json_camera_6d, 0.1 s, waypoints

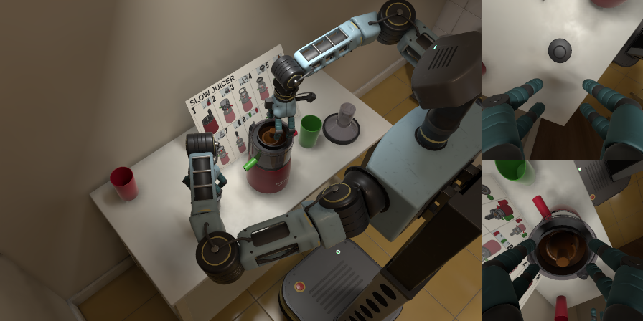R 117 -107 1286, -2 54 84, 16 83 -53, 66, tips 19 -42 131, 19 41 131, -19 41 131, -19 -41 131. L -103 80 1264, -1 53 85, 92 32 -20, 49, tips 18 33 131, 19 -33 131, -19 -33 131, -19 32 131. Base. Camera 1337, 1 -53 -85
{"right": {"position": [0.117, -0.107, 1.286], "rotation": [0.987, -0.127, 0.099, 0.160, 0.833, -0.530], "gripper": 0.066, "thumb": [0.019, -0.042, 0.131], "index": [0.019, 0.041, 0.131], "middle": [-0.019, 0.041, 0.131], "ring": [-0.019, -0.041, 0.131]}, "left": {"position": [-0.103, 0.080, 1.264], "rotation": [0.380, -0.782, 0.494, 0.925, 0.325, -0.198], "gripper": 0.049, "thumb": [0.018, 0.033, 0.131], "index": [0.019, -0.033, 0.131], "middle": [-0.019, -0.033, 0.131], "ring": [-0.019, 0.032, 0.131]}, "base": [0.000, 0.000, 0.000]}

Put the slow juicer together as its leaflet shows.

{"right": {"position": [0.137, -0.129, 1.288], "rotation": [0.987, -0.128, 0.097, 0.160, 0.832, -0.531], "gripper": 0.066, "thumb": [0.019, -0.041, 0.131], "index": [0.019, 0.041, 0.131], "middle": [-0.019, 0.042, 0.131], "ring": [-0.019, -0.041, 0.131]}, "left": {"position": [-0.094, 0.054, 1.316], "rotation": [0.388, -0.782, 0.487, 0.922, 0.333, -0.199], "gripper": 0.049, "thumb": [0.018, 0.033, 0.131], "index": [0.019, -0.033, 0.131], "middle": [-0.019, -0.033, 0.131], "ring": [-0.019, 0.033, 0.131]}, "base": [0.000, 0.000, 0.000]}
